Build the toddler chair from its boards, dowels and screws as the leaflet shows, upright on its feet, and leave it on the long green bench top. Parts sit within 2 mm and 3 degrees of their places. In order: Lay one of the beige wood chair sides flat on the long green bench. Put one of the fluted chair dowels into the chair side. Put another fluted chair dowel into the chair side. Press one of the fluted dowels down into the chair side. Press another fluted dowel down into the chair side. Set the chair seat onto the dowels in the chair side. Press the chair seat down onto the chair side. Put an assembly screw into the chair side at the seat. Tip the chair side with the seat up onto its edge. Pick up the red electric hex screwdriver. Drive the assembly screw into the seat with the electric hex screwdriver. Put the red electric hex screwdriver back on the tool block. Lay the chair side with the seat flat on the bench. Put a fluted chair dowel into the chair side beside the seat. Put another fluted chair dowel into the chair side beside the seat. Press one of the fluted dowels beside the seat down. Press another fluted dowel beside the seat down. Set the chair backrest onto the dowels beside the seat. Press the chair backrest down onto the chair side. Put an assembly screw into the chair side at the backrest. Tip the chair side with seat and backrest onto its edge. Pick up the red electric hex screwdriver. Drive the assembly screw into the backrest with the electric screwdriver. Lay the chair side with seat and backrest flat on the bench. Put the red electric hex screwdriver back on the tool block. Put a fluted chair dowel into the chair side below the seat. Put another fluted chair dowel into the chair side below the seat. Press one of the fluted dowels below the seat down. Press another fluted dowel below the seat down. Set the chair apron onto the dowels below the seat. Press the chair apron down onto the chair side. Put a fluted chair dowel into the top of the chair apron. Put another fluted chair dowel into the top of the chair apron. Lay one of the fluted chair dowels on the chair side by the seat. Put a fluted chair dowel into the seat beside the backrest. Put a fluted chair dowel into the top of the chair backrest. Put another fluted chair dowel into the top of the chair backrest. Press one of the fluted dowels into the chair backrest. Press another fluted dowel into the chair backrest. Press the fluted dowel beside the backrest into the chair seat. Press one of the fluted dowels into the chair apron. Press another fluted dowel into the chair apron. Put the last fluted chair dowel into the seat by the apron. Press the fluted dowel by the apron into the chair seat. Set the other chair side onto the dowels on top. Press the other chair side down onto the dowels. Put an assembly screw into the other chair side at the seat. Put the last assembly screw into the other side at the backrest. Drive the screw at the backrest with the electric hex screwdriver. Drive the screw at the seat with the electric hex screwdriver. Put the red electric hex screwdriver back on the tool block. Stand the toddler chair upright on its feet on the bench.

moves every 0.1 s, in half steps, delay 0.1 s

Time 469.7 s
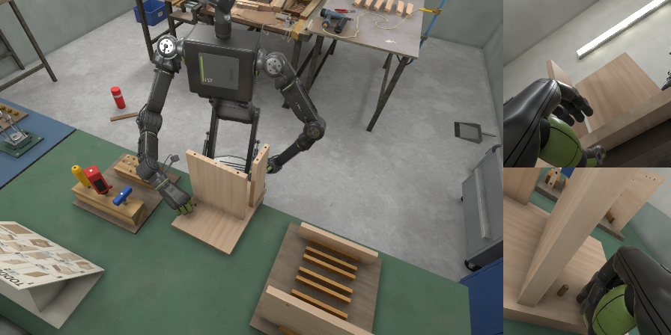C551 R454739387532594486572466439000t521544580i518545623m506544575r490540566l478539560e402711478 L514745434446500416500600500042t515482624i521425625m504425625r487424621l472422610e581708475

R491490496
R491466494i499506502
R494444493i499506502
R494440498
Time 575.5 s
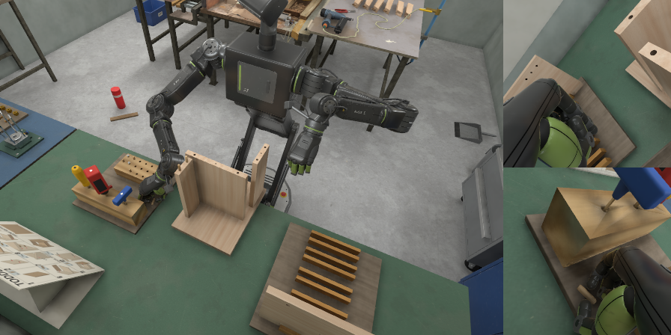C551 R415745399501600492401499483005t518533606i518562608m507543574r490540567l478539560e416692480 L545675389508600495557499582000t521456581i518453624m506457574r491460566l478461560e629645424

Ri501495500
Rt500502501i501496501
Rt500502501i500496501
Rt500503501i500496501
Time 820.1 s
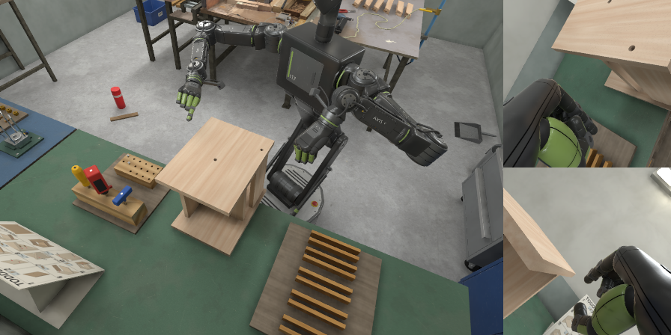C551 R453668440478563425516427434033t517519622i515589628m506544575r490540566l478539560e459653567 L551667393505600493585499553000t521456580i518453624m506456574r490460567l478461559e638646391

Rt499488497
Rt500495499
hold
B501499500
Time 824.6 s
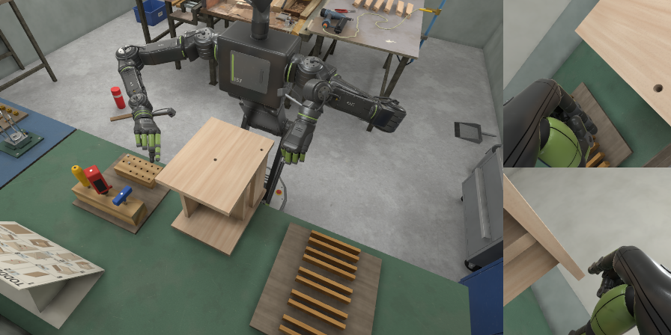C551 R431676396511562423542426446059t515496624i515595627m506544575r490540566l478539560e386661515 L539667392508600496556499583000t521456580i518453624m506456574r490460567l478461559e620646426

Rt501513485i500491487
Rt501510485i501489482
Rt501511490i501491485
Rt501511496i501491494
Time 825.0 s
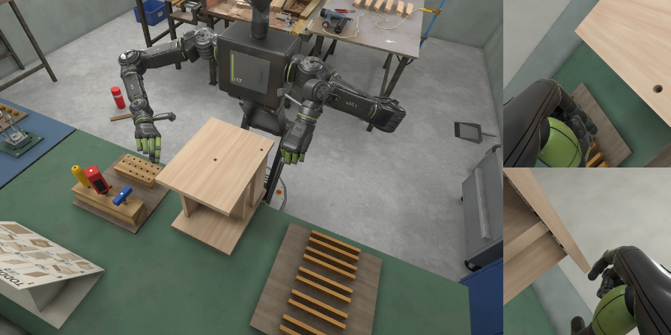C551 R430679396511562422541426447035t516513613i515582618m506544575r490540566l478539560e387664515 L539667392508600496556499583000t521456580i518453624m506456574r490460567l478461559e620646426

Rt501512499i501489499
Rt501507500i501493500
Rt500504498i501495497m500500498r500500498l501501499
Rt499496500i500496500m500500499r500500499l501500500
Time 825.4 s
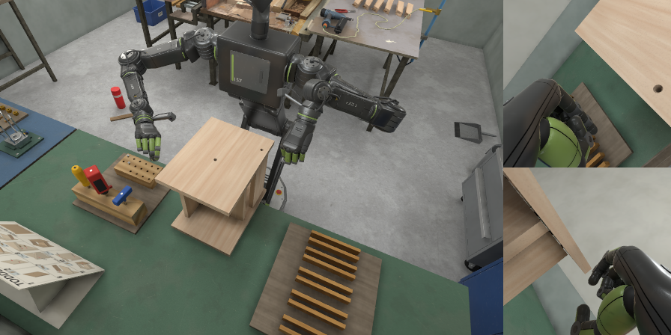C551 R430679396511562422541426447014t517527607i517569608m506544575r490540566l478539560e387664515 L539667392508600496556499583000t521456580i518453624m506456574r490460567l478461559e620646426

Rt500499500
Rt500501500m500500501r500500501l500500501
Rt500504500i500499500
Rt501508497i502491496m500500499r500500499l500500499
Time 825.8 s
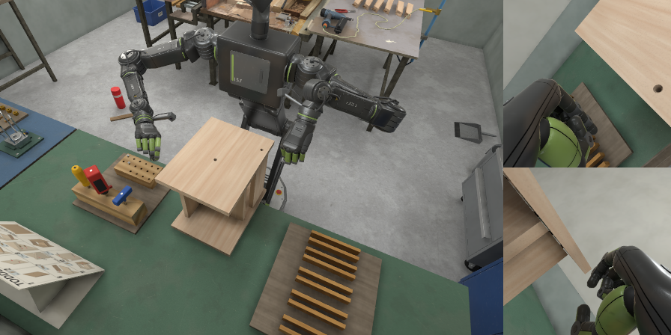C551 R430679396511562422541426447013t517527606i517565608m506543574r490540566l479539560e387664515 L539667392508600496556499583000t521456580i518453624m506456574r490460567l478461559e620646426

Rt502517493i504482491m500500497r500500497l500500497
Rt500502499i500498499m500500501r500500499l500500499
Rt500494503i497509504m500500502r500500501l500500501
Rr500500502
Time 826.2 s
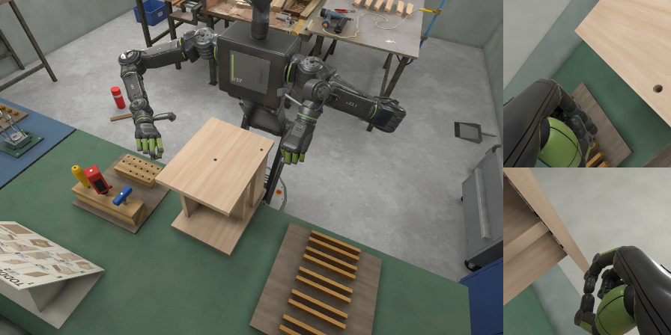C551 R430679396511562422541426447000t518539602i522553603m506543572r490540564l479539558e387664515 L539667392508600496556499583000t521456580i518453624m506456574r490460567l478461559e620646426

Rt500495502i498505502
hold
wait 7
R503496503
hold
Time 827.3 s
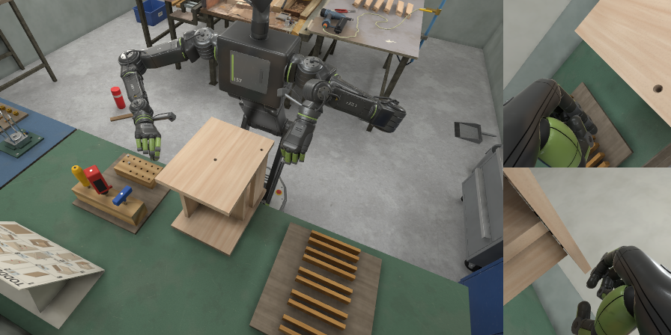C551 R430679396511562422541426447009t518530606i518564608m506543574r490540566l478539559e387664515 L539667392508600496556499583000t521456580i518453624m506456574r490460567l478461559e620646426

hold
R501498503
hold
Ri500501500
Rt513506503i499509505m500500502r500500501
Rt534521500i497535510m498512532r499500517l501498505
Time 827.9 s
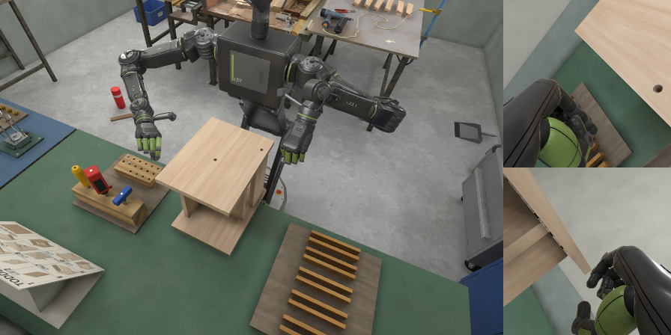C551 R431679396511562422541426447010t518530606i518565608m506543574r490540566l478539559e387664515 L539667392508600496556499583000t521456580i518453624m506456574r490460567l478461559e620646426

Rt544539489i502559501m497555551r496526548l497507528
Rt533552475i506560487m498599528r491578546l486542544
Rt507553468i510541480m500595492r494597513l476575524
Rt491537476i508516489r496574482l483571498
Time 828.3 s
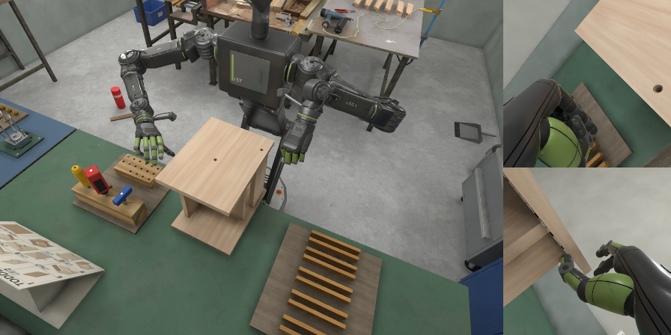C551 R431679396511562422541426447035t569576592i520631607m503621624r484592622l467561602e387664515 L539667392508600496556499583000t521456580i518453624m506456574r490460567l478461559e620646426

Rt489517489i504504496m501510492r501523488l497541483
Rt494502500i498489510m500493506r501503498l501512490
Rt497486509i491462525m499457520r501478513l502496502
Rt490472513i491429526m500413502r504429509l507460515
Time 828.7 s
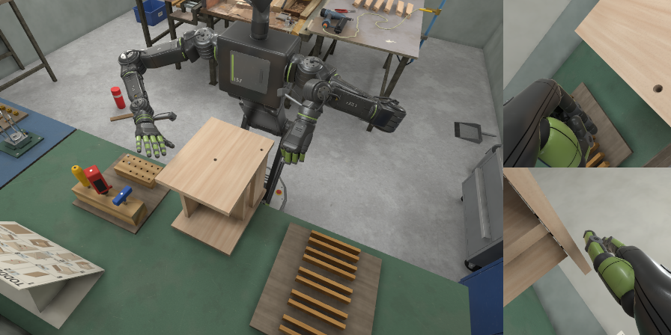C551 R431679396511562422541426447023t558601577i524633607m504643612r483636606l459619589e387664515 L539667392508600496556499583000t521456580i518453624m506456574r490460567l478461559e620646426

Rt478460508i495423512m502409465r506408473l515427496
Rt470458496i499451501m503445450r505435452l516433467
Rt476470493i501481497r502477455l504464459
Rt487483497i500496499r501497480l505492477
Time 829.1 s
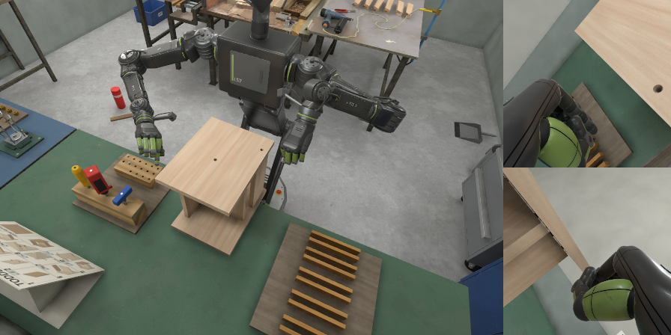C551 R431679396511562422541426447000t531555584i516554626m506545581r489541578l473540576e387664515 L539667392508600496556499583000t521456580i518453624m506456574r490460567l478461559e620646426

Rt495495498m500499497l503500494
R505494504502498501500t498498498i501495499l501500496 L496496505500502500500
R521478517509496499500m500500499 L475488514500510504500
R537462532518492499500t499499499 L450478523499518508500
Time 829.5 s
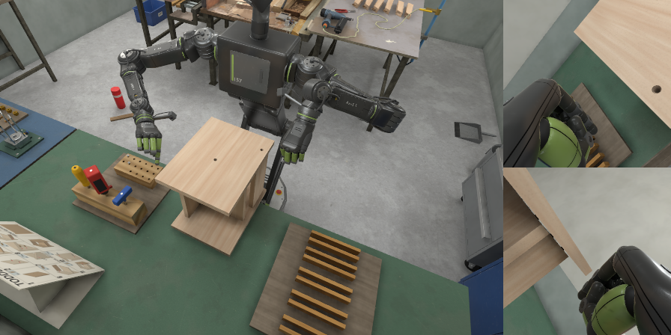C551 R432678397512563423541427446000t522545581i517550625m506543575r490540566l477538561e386663515 L538666393508600496557499582000t521456580i518453624m506456574r490460567l478461559e619646425

R544454541524492499500e488388497 L439474529498524510500
R543454543526492500500 L438476531499524513500
R544456541526492500500e505388498 L441478530499524513500
R545456539524492499500e514392497 L441482528499524513500
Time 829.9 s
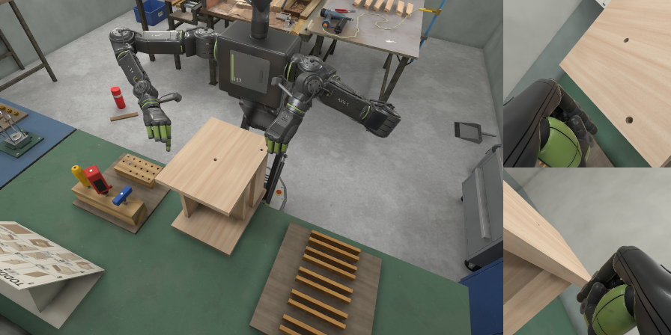C551 R441670405517575436544436437000t521544580i518547624m506544574r490540566l477538560e384642515 L525662398499600495570504571000t521456580i518453624m506456574r490460567l478461559e613646420

R548458541524492499500e522388498 L443484529499524513500
R548458541526490500500e538370498 L444486527500524511500
R542468534524492499500e552366495 L454492524500520511500
R529476525518498499500e549394496 L467496519499516508500
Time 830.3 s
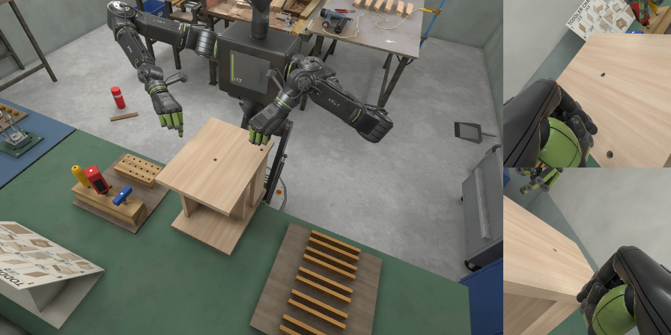C551 R451662414522585452548447430000t521544580i518547624m506544574r490540566l477538560e388619515 L512659404490599495581511557000t521456580i518453624m506456574r490460567l478461559e606647415

R520482519513500501500e517466500 L475496514500512506500
R524488520511496500500e494512500 L475498514500512506500
R524490520512494498500e491518496 L472500515500512506500
R528492522516494498500 L470498516500514506500
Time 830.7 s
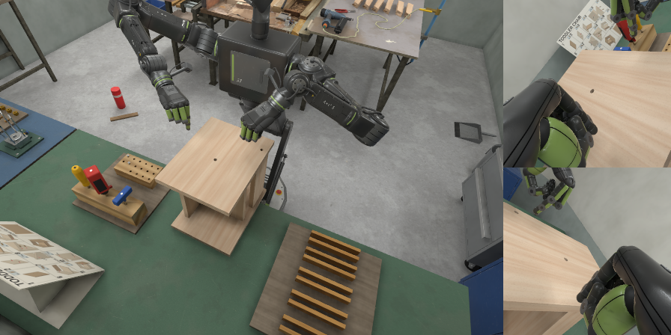C551 R457659419523589461550454426000t521544580i518547624m506544574r490540566l477538560e393608516 L506659407485599496586515549000t521456580i518453624m506456574r490460567l478461559e603649412

R545502533522492498500 L457500521500520511500
R555510539527492498500 L441504530498528514500
R538508528518494499500 L435506532498532514500
L433506531498534514500
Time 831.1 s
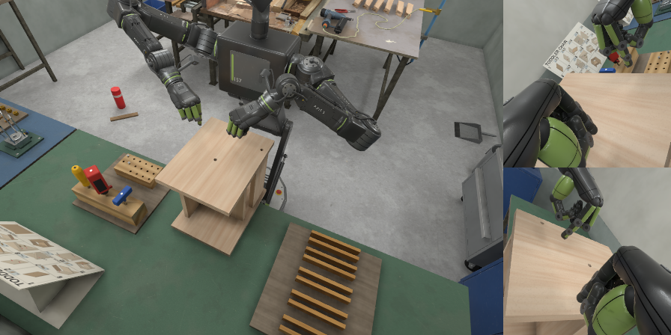C551 R466660426526594477553466423000t521544580i518547624m506544574r490540566l477538560e394608513 L495659412477597499592522533000t521456580i518453624m506456574r490460567l478461559e597652410

L431506533500534517500
L438504531500530517500
L464502520498518510500
hold
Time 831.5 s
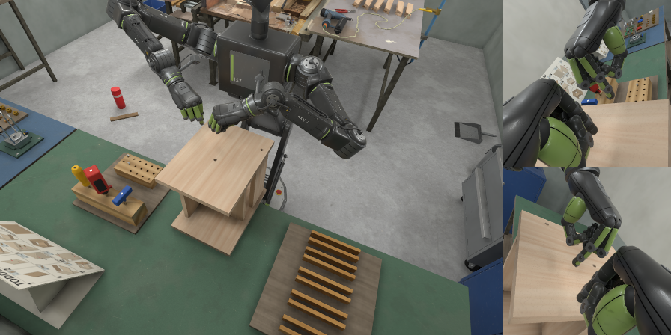C551 R466661426527594478554467423000t521544580i518547624m506544574r490540566l477538560e394608512 L481661418467594506594532512000t521456580i518453624m506456574r490460567l478461559e587658407

hold
hold
hold
hold
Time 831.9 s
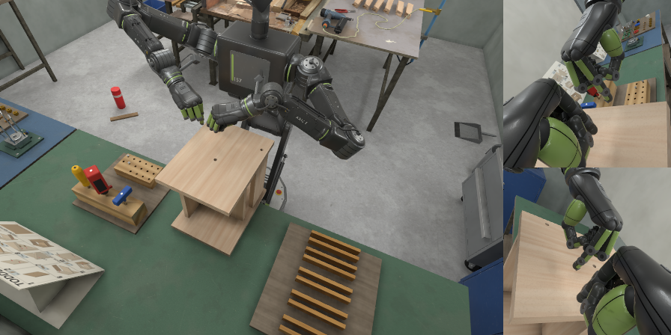C551 R466661426527594478554467423000t521544580i518547624m506544574r490540566l477538560e394608512 L481661418466594505594533511000t521456580i518453624m506456574r490460567l478461559e586659406

L501498503
L503498503
hold
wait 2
R503522503 L500522511
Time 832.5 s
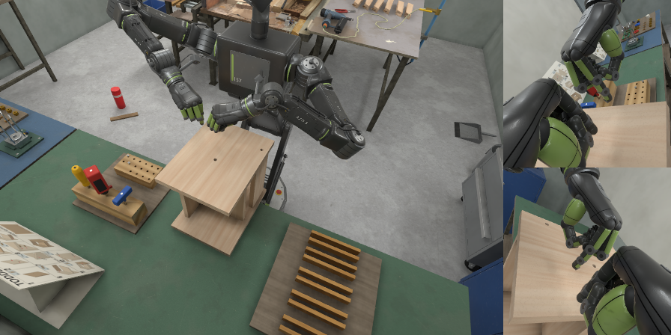C551 R466661426527594478554467423000t521544580i518547624m506544574r490540566l477538560e394608512 L481661419466594505594533511000t521456580i518453624m506456574r490460567l478461559e586659407

R507544505e498510484 L500546517
R507550505e495520481 L501554513
R503542503e493524484 L501546507500500500500
R499532502502500501500e492524488 L504534506i499497501
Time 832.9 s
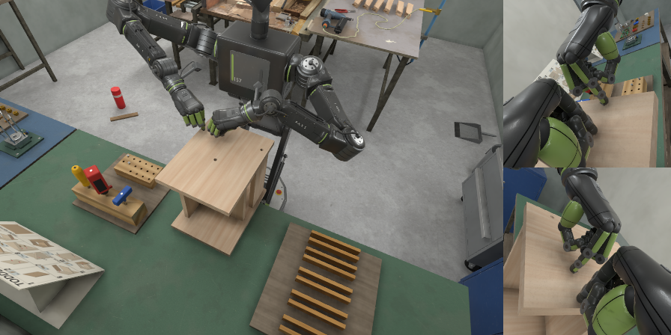C551 R467667426527593477554465423000t521544580i518546624m506544574r490540566l477538560e393610510 L481668421465593505593535511000t521456580i518453624m506456574r490460567l478461559e588663408

R499534497e495520485 L503536508i499497501
R497534492i499502501e496518483 L501536509i499497501
R496536494e495520485 L499538508
R496538499e496518490 L495538502
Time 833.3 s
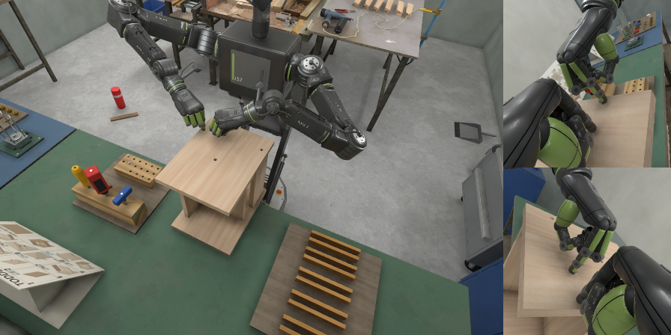C551 R467667426528593476553464423000t521544580i518544623m506544574r490540566l477538560e392614509 L482668421463593504593536511000t521456580i517448626m506456574r490460567l478461559e590664409

R500538506i499506502e497516492 L491538496i500501500
R502538512e493516495 L487538490
R504538512e497514492 L487538488i501504499
R503538503 L496538494i500503499
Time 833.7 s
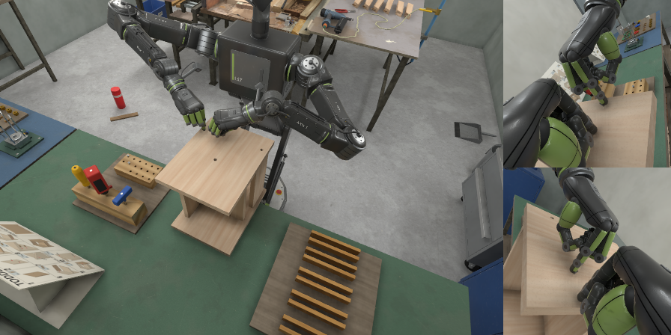C551 R467668427527593475553464423000t521544580i517550625m506544574r490540566l477538560e390616510 L481668421463593504593536510000t521456580i517453624m506456574r490460567l478461559e589664409

R502536494i500501500 L502538501
R501502492500500500500i500501500 L501502492500500500500
Ri500501500 Li500500499
Ri500498500
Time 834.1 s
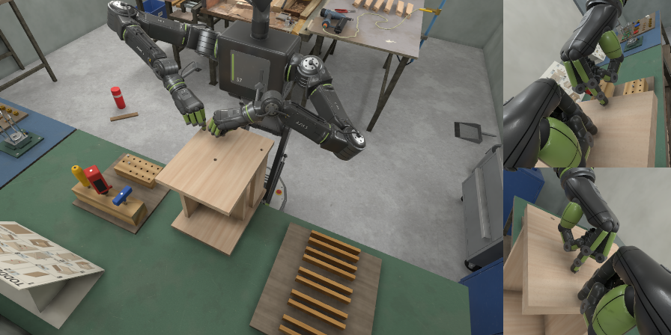C551 R467668427528592474552463423000t521544580i517551625m506544574r490540566l477538560e390617511 L481668420463593504593536511000t521456580i517454624m506456574r490460567l478461559e589664409

Li500499500
Li500499500
R500502500 L500500500i500498501
R487492478 L490490481i500499500
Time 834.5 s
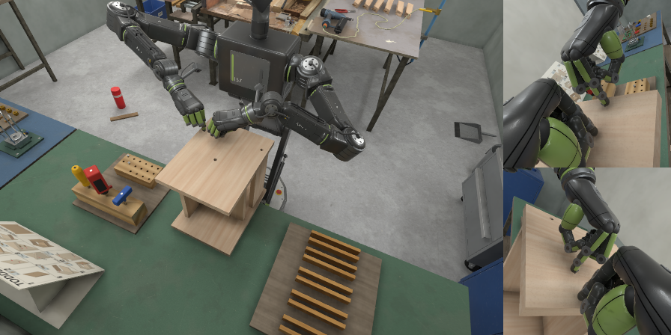C551 R467668427528592474553463424000t521544580i517550625m506544574r490540566l477538560e390617511 L480668420463593504593536511000t521456580i518455623m506456574r490460567l478461559e589664409

R469480449503500503500i500498499 L475478455501500498500i499498501
R459480425 L462478433i499497501
R456490416502500501500 L457490418501500498500
R455498413i500499500e509530445 L457498414
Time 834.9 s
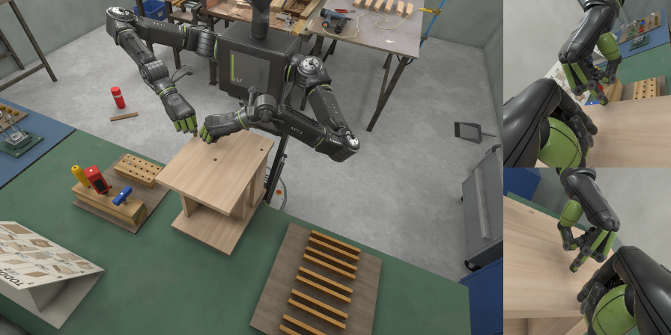C551 R460665414527593476554465423000t521544580i517547624m506544574r490540566l477538560e390620506 L474665408464593505593535511000t521456580i517452624m506456574r490460567l478461559e583662406

R456498411502502501500i500498500 L458498412
R458498412i500499500 L458498412498498499500
R458498412501500503500i500501500 L458498412499498497500
R455500413501500503500e529528432 L457498414
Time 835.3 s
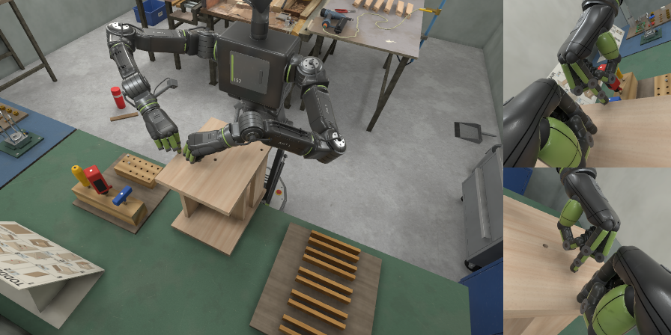C551 R450665395527594478554467422000t521544580i517547624m506544574r490540566l477538560e393627493 L464665389465594506593534511000t521456580i517452625m506456574r490460567l478461559e571661404

R455500413e537524429 L457500414
R464510428501502503500 L464510428498500499500
R475526449i500502501 L477526450
R486536475 L490536477498498499500
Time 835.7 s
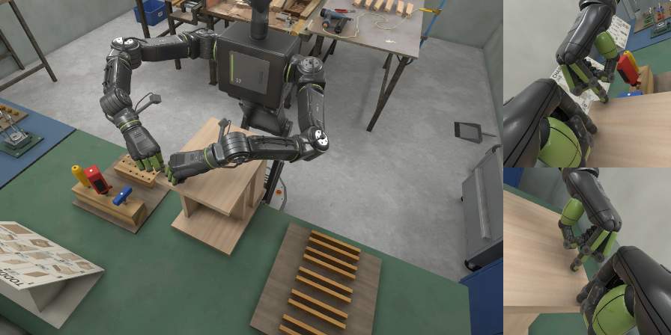C551 R442667378526594480554468422000t521544580i518545624m506544574r490540566l477538560e400632479 L455667372467594507594533510000t521456580i517452625m506456574r490460567l478461559e557658403

R493554495i499502501 L499552493
R495562496i499503501 L501560496
R494566489i499503501 L499564497
R493570486507498503500 L496566499
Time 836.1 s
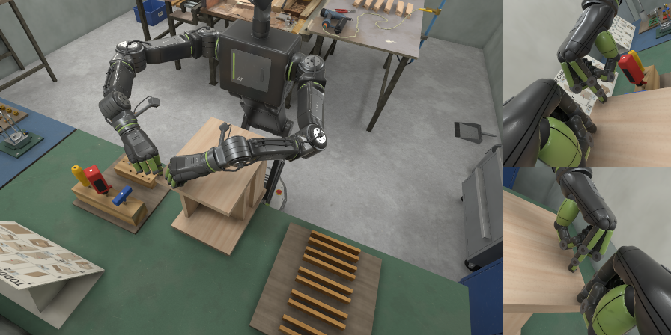C551 R441667376527593476553465423000t521544580i517546624m506544574r490540566l477538560e402636476 L456668371463593504593536511000t521456580i517449625m506456574r490460567l478461559e554659403

R491572486i499504501 L494568500i501504499
R492508488502500501500 L493508486501500498500
Ri499504502 Li501506498
Ri499505502 L491508490i501507498
